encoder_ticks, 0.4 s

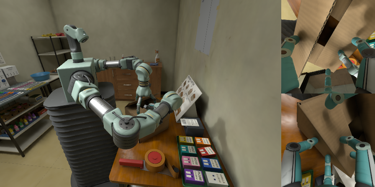R joints 63 63 -64 100 -93 98 135, 420 -256 176, -19 62 -76, 72 62 32, 64, tips 0 -39 146, 38 21 146, -33 18 146. L joints 93 -17 -87 79 -124 115 45, 383 -190 220, -2 3 -100, 98 -22 -2, 141, tips 0 76 146, 74 -42 142, -65 -37 146. Torso joints 351. Base. Camera 182 -881 662, 23 87 -44, 96 -27 -3
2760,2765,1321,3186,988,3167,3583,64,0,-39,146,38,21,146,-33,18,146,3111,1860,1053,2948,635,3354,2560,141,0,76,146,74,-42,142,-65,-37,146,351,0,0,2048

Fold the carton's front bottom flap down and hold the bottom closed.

2760,2761,1318,3186,982,3165,3586,63,0,-40,147,34,20,146,-35,21,147,3079,1873,1046,2975,614,3324,2589,119,0,75,147,47,-30,151,-65,-38,147,350,0,0,2048
